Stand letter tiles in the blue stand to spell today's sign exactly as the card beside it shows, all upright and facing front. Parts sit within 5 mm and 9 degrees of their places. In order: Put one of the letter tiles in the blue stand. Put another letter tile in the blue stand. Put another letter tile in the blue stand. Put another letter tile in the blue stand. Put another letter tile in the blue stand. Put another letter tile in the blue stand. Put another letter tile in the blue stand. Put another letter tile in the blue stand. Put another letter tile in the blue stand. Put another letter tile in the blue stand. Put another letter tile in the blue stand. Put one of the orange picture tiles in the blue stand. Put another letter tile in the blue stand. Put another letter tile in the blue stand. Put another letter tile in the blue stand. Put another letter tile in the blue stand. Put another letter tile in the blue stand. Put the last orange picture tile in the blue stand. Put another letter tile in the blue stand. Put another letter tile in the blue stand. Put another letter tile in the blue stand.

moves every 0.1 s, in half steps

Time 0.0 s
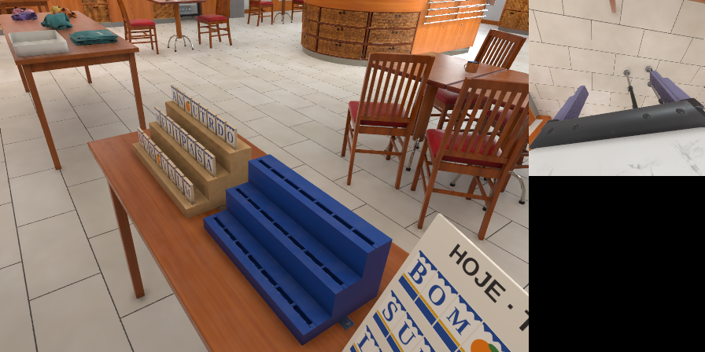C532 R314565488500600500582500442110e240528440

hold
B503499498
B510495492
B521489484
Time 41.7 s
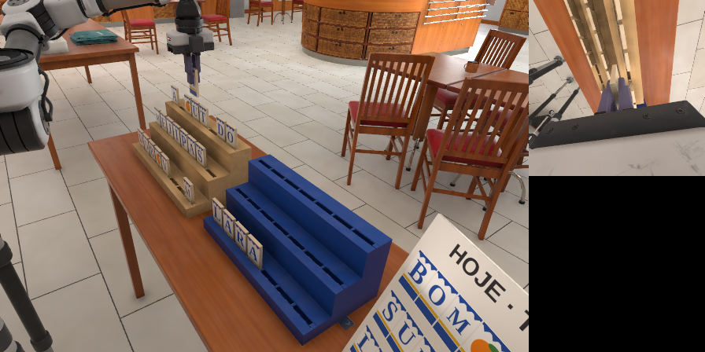C532 R455574488500600501583500555007e367533474

R550516395
R548516394
R547514396
R547514396
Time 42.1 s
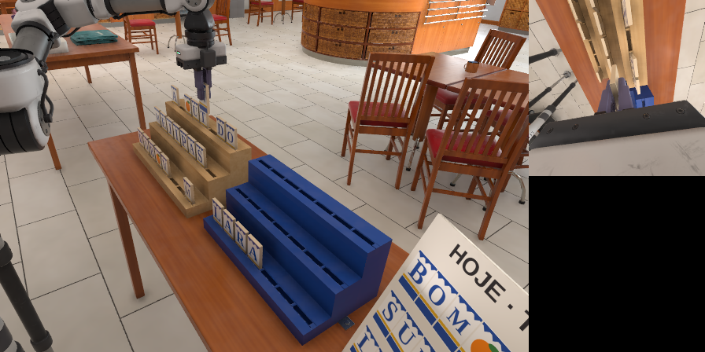C532 R464578466500600501583500555007e375531475

R547516396
R547516396
R547516396
R547516396e584514507
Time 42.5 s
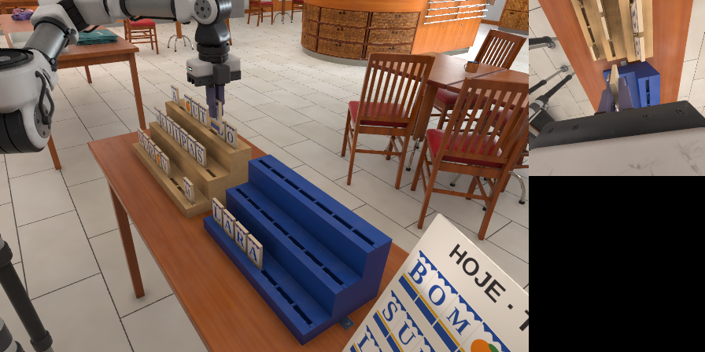C532 R473581445500600501583500555007e388528476

R547516396e592518504
R547516396e595506495
R547516396e596490482
R545514395e598494476
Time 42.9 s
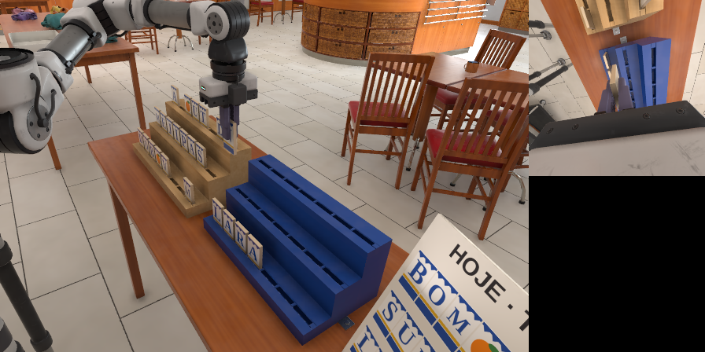C532 R483584424500600501583500555007e408529474

R547514396e607520478
R547516396e607524472
R548518394e604512459
R547518396
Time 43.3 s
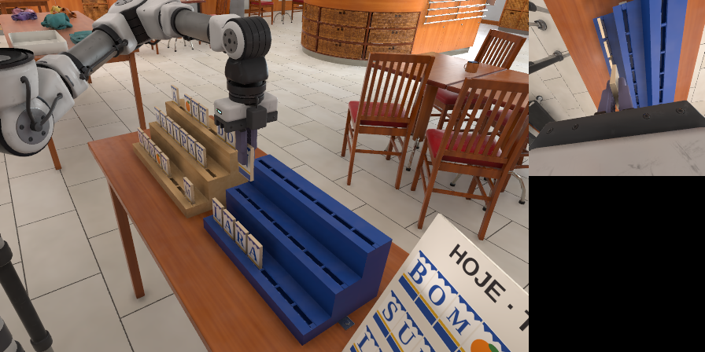C532 R492588403500600500583500555007e429532468

R544522397
R544534402
R541550409
R530574434
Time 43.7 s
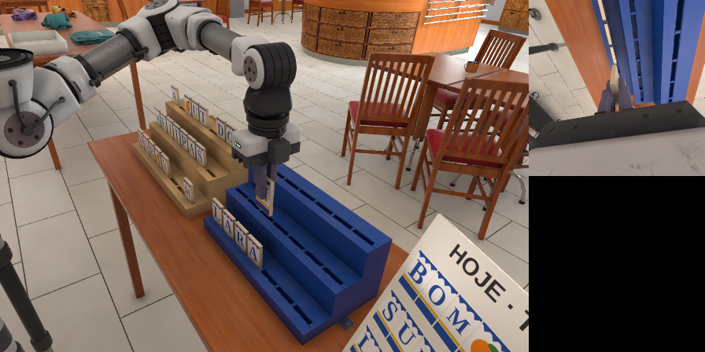C532 R501594382500600500583500555007e448533456

R518594460
R509606484
R502604495
R499584502
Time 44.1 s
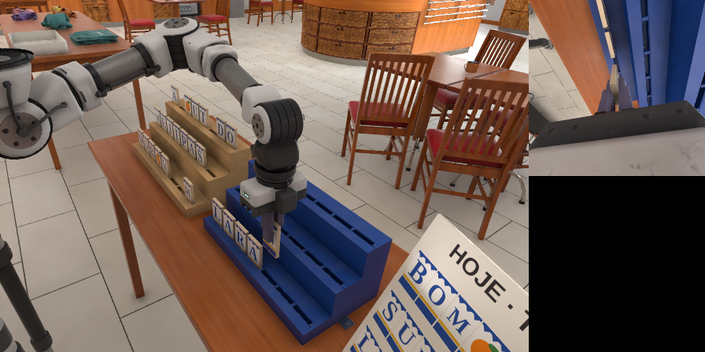C532 R503614377500600500583500555007e455542453

R499560502
R499530502
hold
R500500500
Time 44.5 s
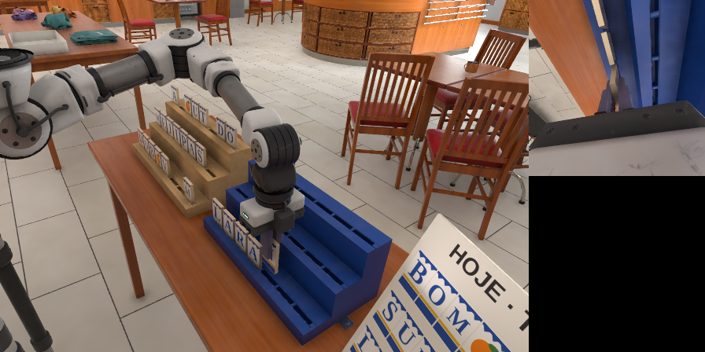C532 R503622377500600500583500555007e456546453

hold
hold
R500526500
R499550497
R498554499
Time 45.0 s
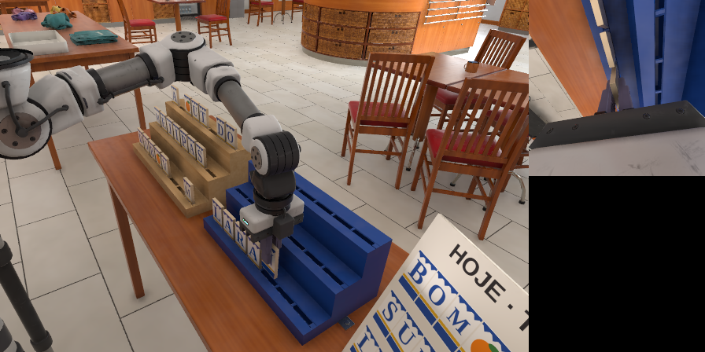C532 R503627377500600500583500555007e457548452

R500538500501500498500
R502524501
R500518500
hold
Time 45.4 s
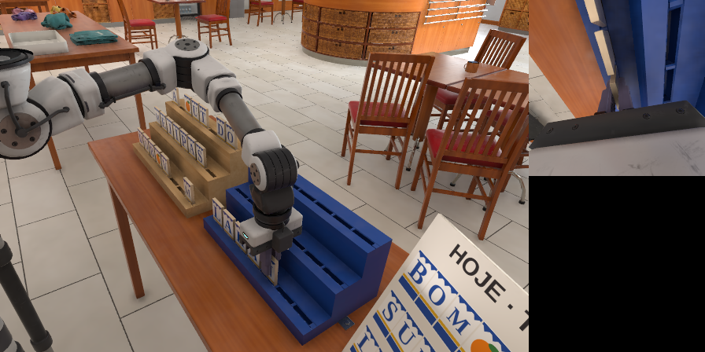C532 R503634377501600500583499555007e458551452

hold
hold
R500502500500500500519
hold
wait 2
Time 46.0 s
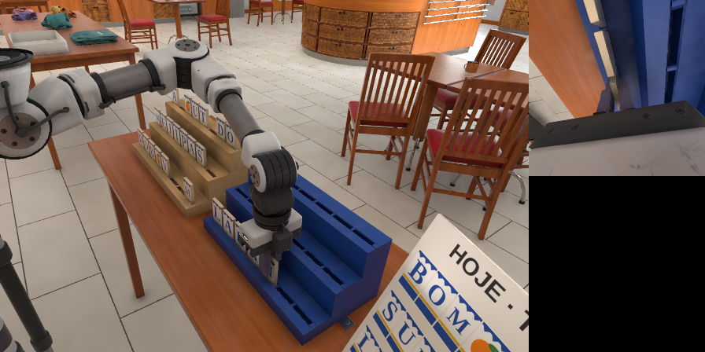C532 R503634377501600500583499555017e458551452

hold
hold
R500486500
R500462500
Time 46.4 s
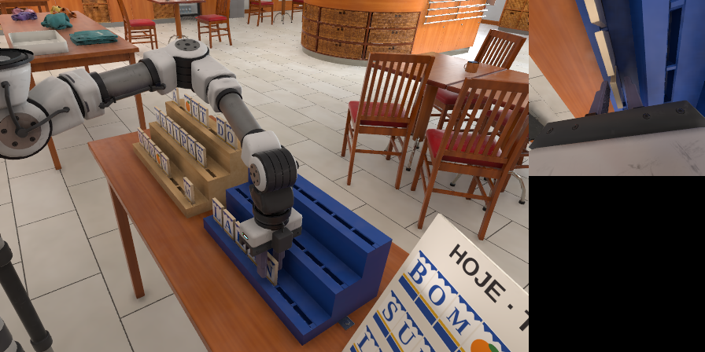C532 R503632377501600500583499555026e458551452

R499432502
R498406505
R487404523
R471418550
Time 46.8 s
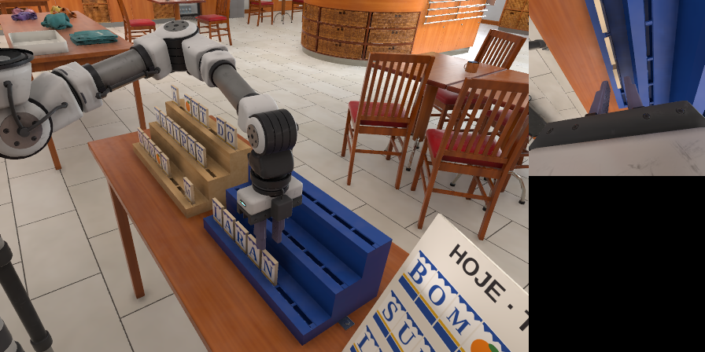C532 R502615380501600500583499555026e454542454

R456442577
R450462591e411486565
R446478596
R445488598
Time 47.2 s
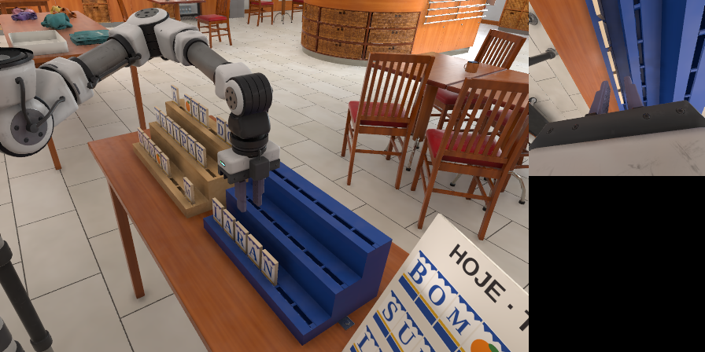C532 R491607398501600500583499555026e436538467

R444494600
R444494600
R444494600
R444494600
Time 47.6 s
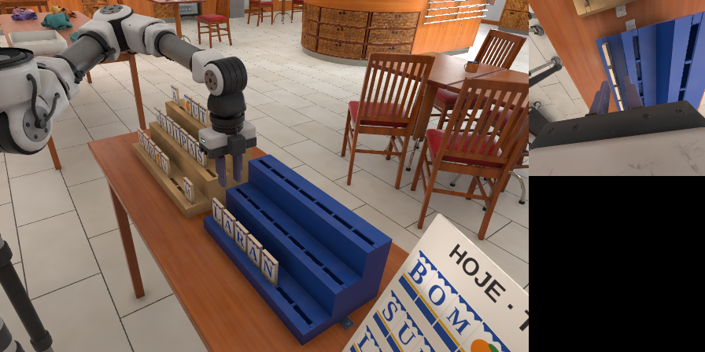C532 R480606419501600500583499555026e414538476

R444494600
R444494600
R443494597
R445492598
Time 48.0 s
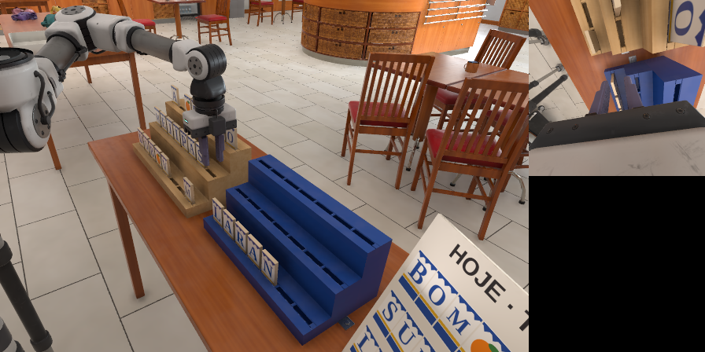C532 R469605439501600500583499555026e390539479

R444492600
R444494600
R444494600
R444494600
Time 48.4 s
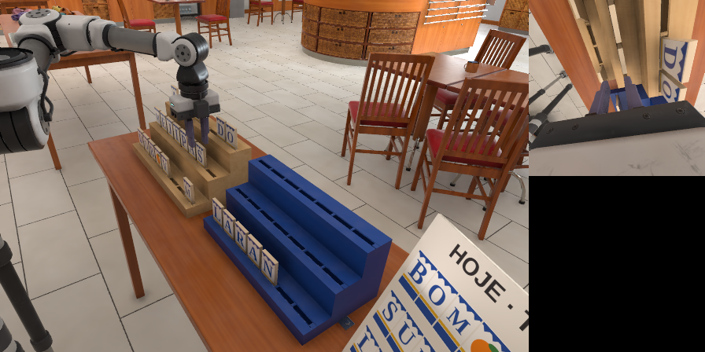C532 R458603459501600500583499555026e370541477

R442494599
R443494597
R445492598
R445492598499498502500
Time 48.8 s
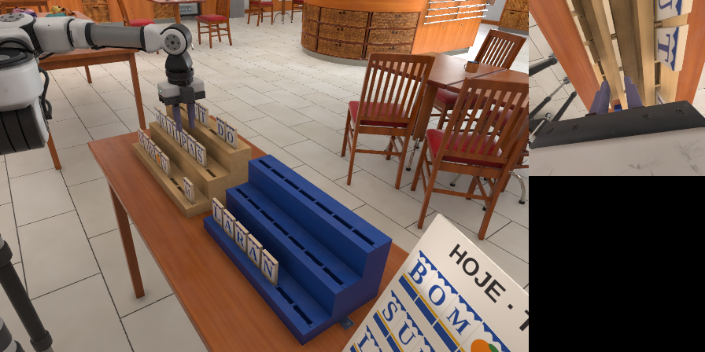C532 R446602479501600500583499555026e357543473

R444494600
R444498600
R445502598
R447508592
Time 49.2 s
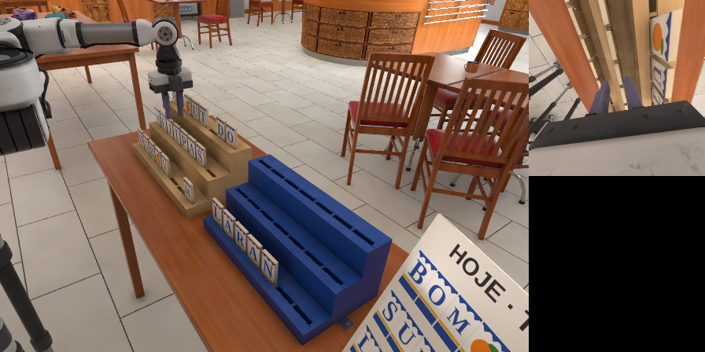C532 R435602499500600499583500556026e350545470

R456516577
R470526552
R485526528
R495514511
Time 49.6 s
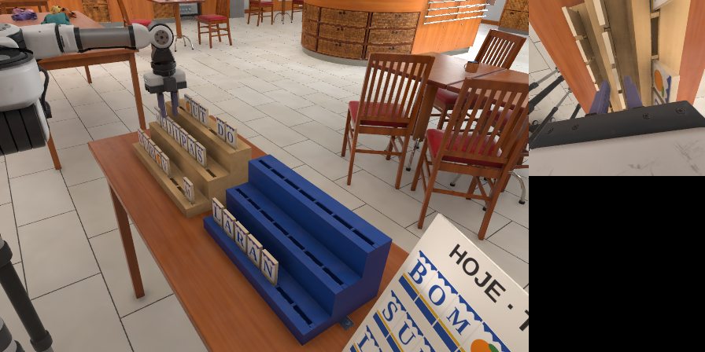C532 R430606509500600499583500556026e348548470

hold
hold
hold
hold
R500526500502502501500
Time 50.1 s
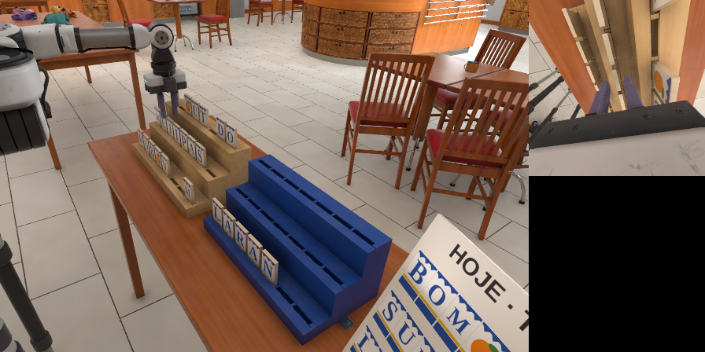C532 R430606509500600500583500556026e348548470

R500552500
R501562498
R501550498501500498474e497532501
R500532500e499526502
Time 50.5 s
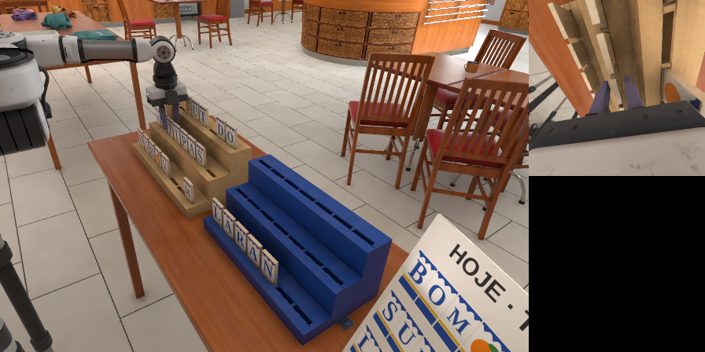C532 R430616509500600501583500555026e348553470

R500516500
R500502500500500500500
hold
hold
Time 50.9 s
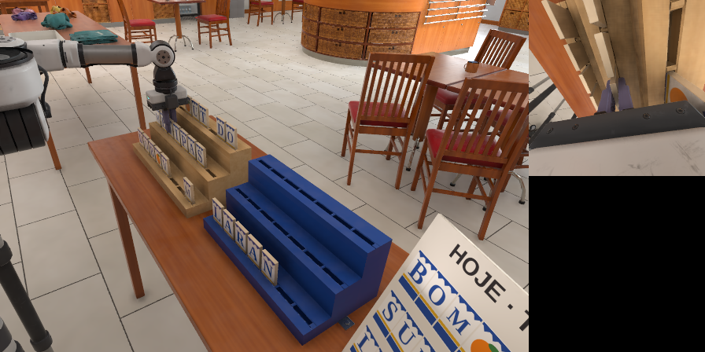C532 R430618509500600501583499555007e347555470

hold
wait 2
R500472500
R500442500
R500408500
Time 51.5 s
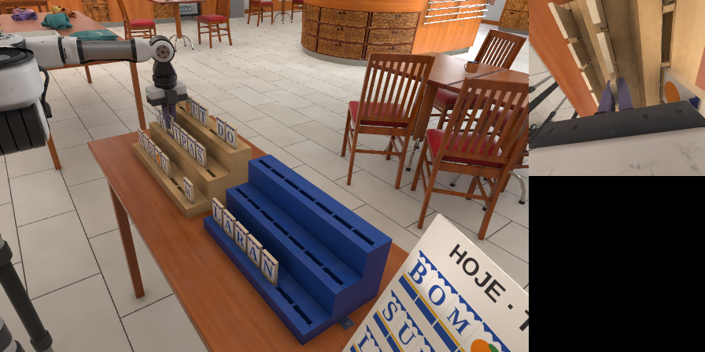C532 R430613509500600501583499555007e347552470

R500390500
R504380495
R512386483
R528412453
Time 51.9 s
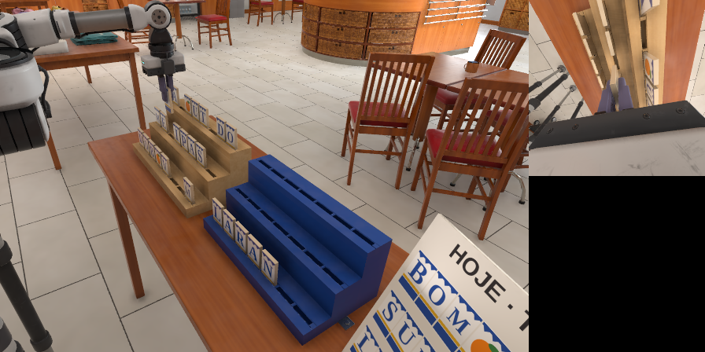C532 R431590508500600501583499555007e349541469

R545442424
R554472404
R560490397
R560502396
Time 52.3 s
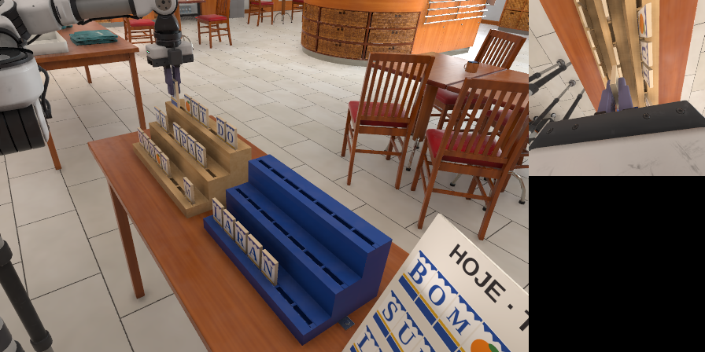C532 R441582490500600501583499555007e353535469

R560506396
R561508394
R561508394
R560508396
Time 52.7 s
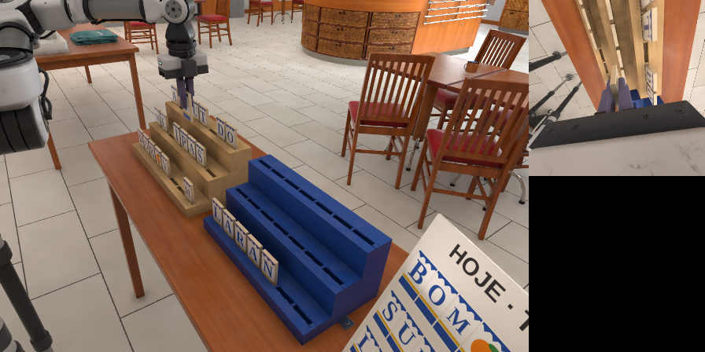C532 R453584468500600501583499555007e362531472

R562506396
R560506396e584508523
R560508396e593514522
R560510396
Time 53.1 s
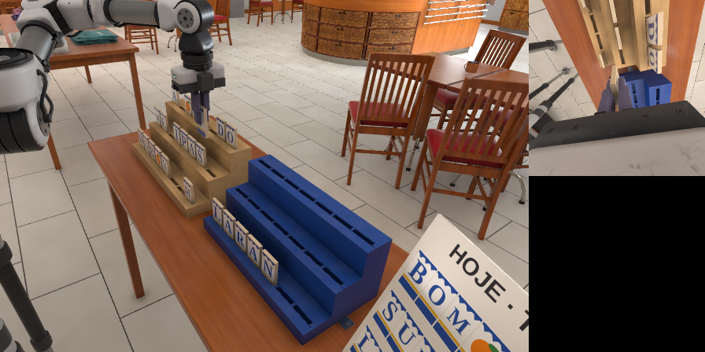C532 R465585447500600501583499555007e379531476

R560508396
R560506396e613510503
R560506396498500499500e620518497
R560508396
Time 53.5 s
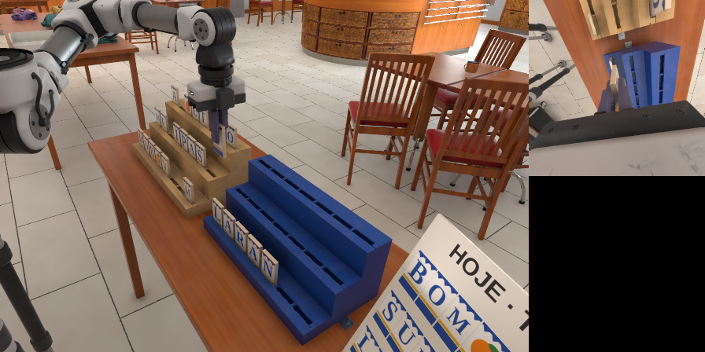C532 R477587426500600501583500555007e402531476

R560508396
R561506394e620506467
R560506396e622524463
R560508396e615518453
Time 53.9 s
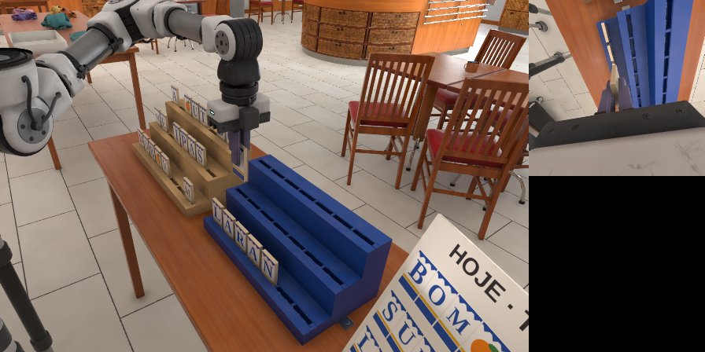C532 R489588404500600500583500555007e426532470

R560508396e608504441
R560508396e601496432
R560512397
R559522399
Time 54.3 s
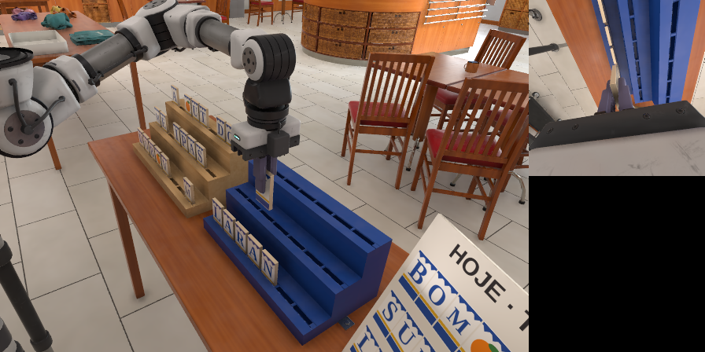C532 R501590383500600501583500555007e448532456

R554538404
R543566425
R529590450
R514606478
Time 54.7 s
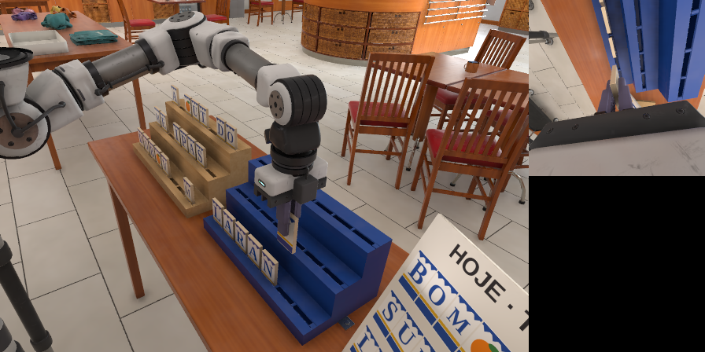C532 R510603367500600501583500555007e462537443

R505610494
R499592502
R499566502
R499532502500500500500
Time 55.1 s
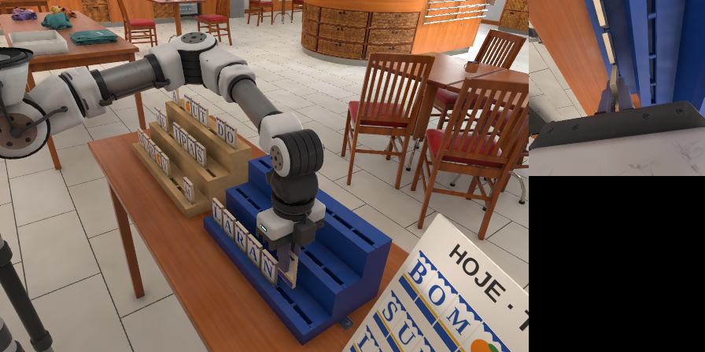C532 R511621366500600500583500555007e464546443

R499512502
hold
hold
hold
R500524500
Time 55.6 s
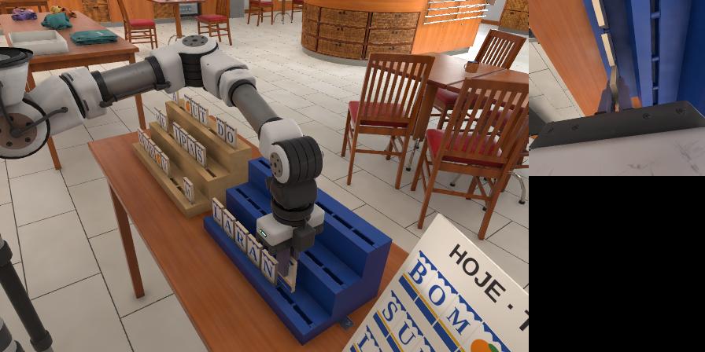C532 R510623366500600500583500555007e464547443

R500548500
R500554500
R501538498
R500524500
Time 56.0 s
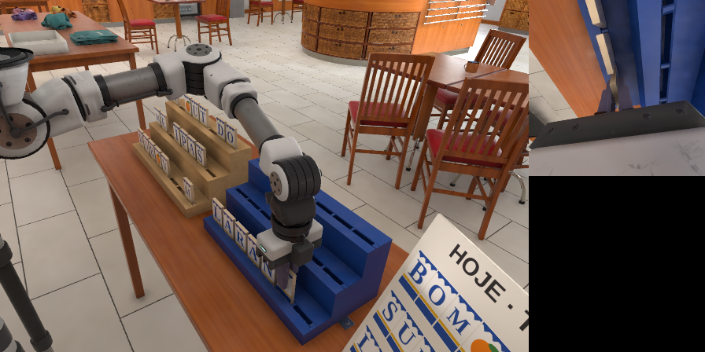C532 R510632366500600500583500555007e466552442

R500518500
hold
R500504500
hold
hold
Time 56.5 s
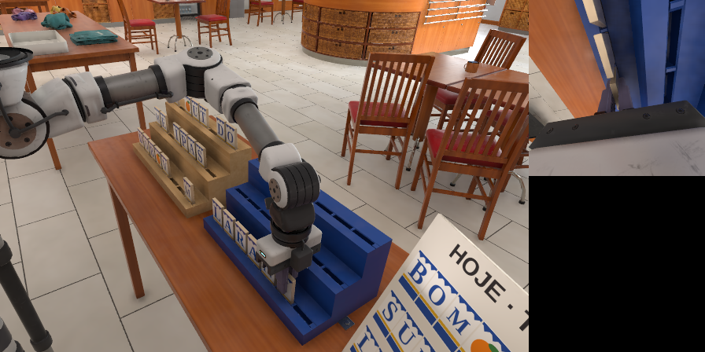C532 R510634366500600500583500555007e466553442

R500500500500498500519
hold
R500500500500500500500
hold
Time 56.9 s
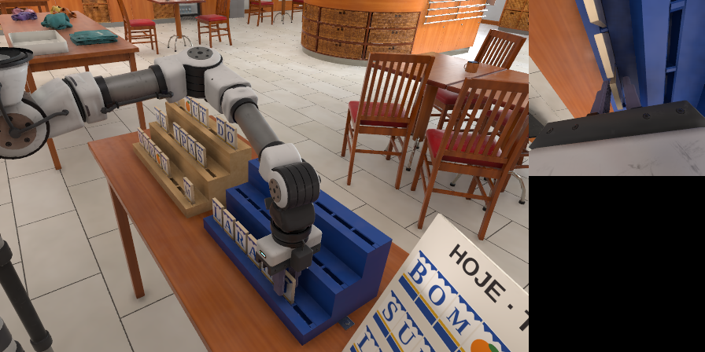C532 R511634366500600500583500556026e466553442

hold
hold
R500486500
R500460500
R496432509
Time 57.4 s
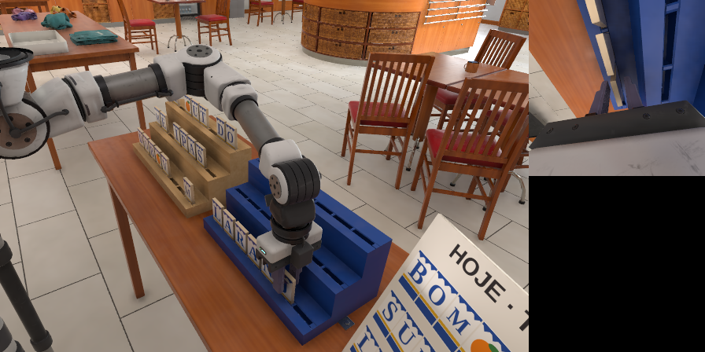C532 R510631366500600500583500556026e465551442

R487414523
R474416548
R461434572
R450458591
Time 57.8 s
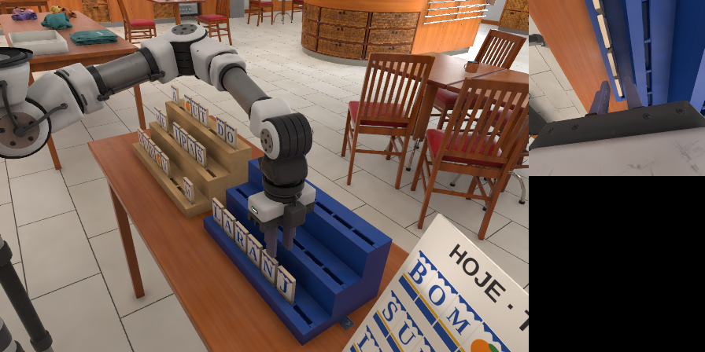C532 R506615375500600500583500556026e457542450

R447474599
R446482601
R443486602
R443486602e397498563
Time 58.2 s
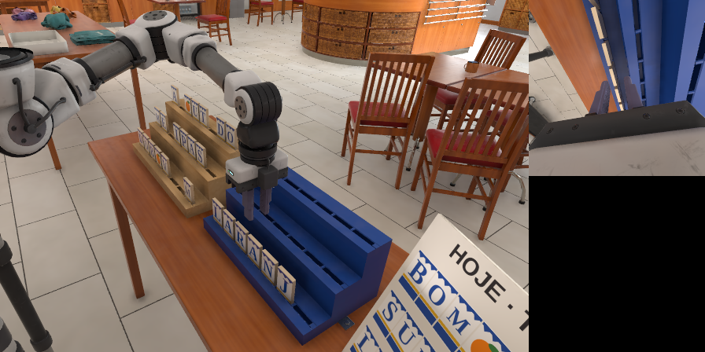C532 R495610395500600500583500556026e438538465

R445488602
R445488602
R445488602
R443486602
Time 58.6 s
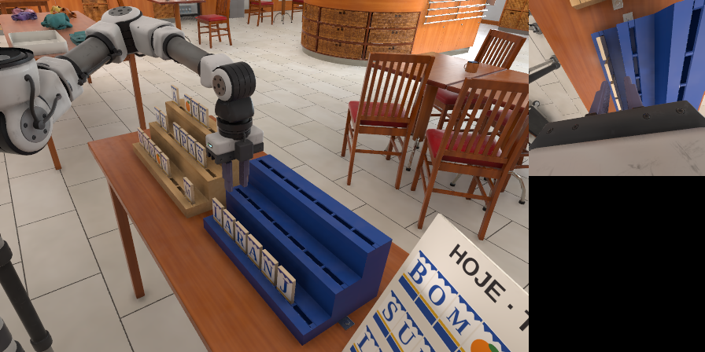C532 R484608416500600500583500556026e416538476

R443488602
R445488602
R446488601500500500500
R446486601
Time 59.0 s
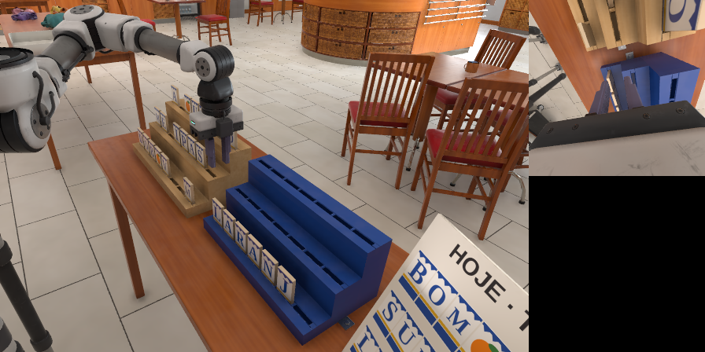C532 R473605437500600500583500556026e392539479

R443488602
R445488602
R445490602
R446494601
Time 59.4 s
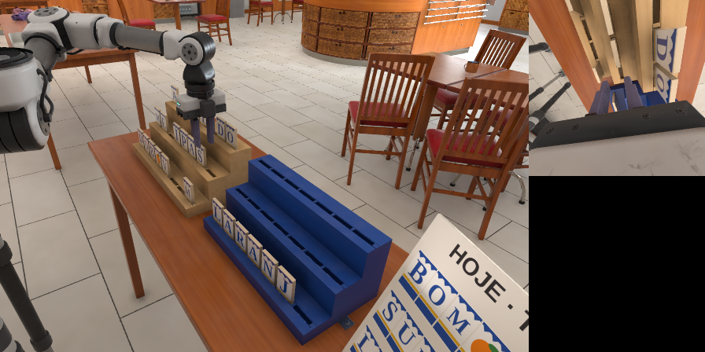C532 R462602458501600500583500555026e373540478

R445502598
R454512582
R468524556
R484524530
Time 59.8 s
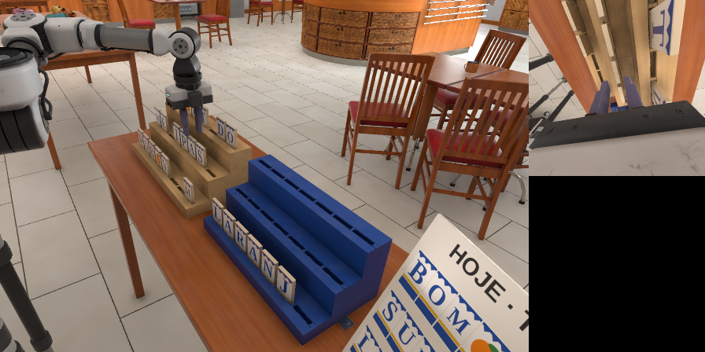C532 R452604474500600500583500556026e361543475

R495514511
hold
hold
R500526500
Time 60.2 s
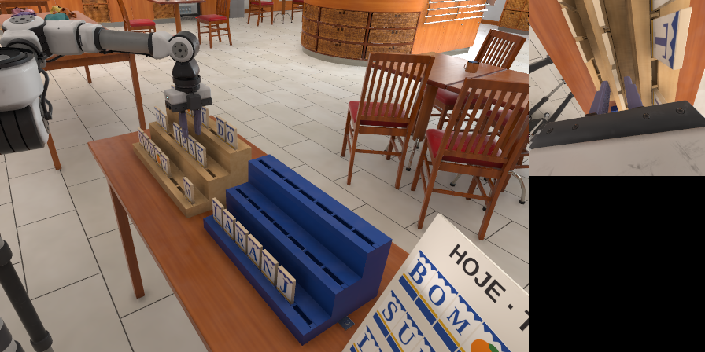C532 R452606476500600500583500556026e361544475

R500550500
R500560500
R501550498500500500474
R501532498
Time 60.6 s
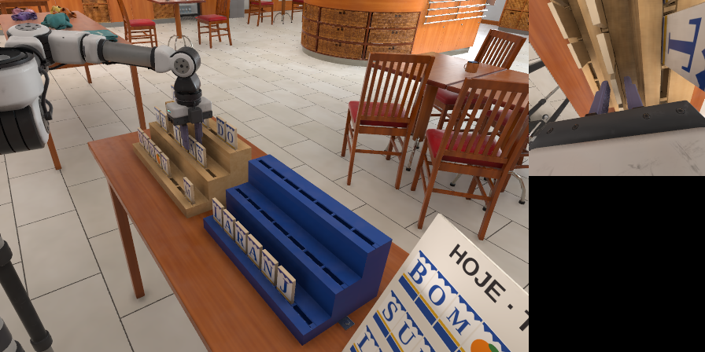C532 R452616476500600500583500556026e361549476

R500514500
hold
R500502500
hold
hold
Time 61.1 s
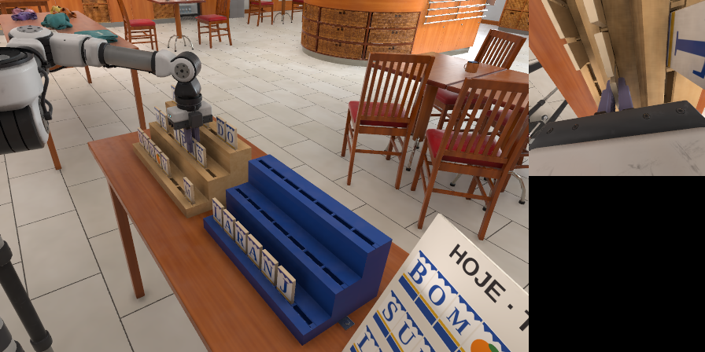C532 R452618476500600500583500556007e361550476

hold
hold
R500474500
R500442500
R500408500e497460492
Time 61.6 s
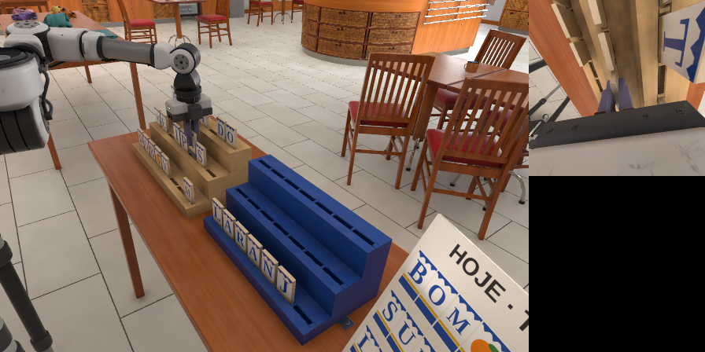C532 R452611476500600500583500556007e361547476

R500392500e498456490
R502384495
R509388484
R525410454
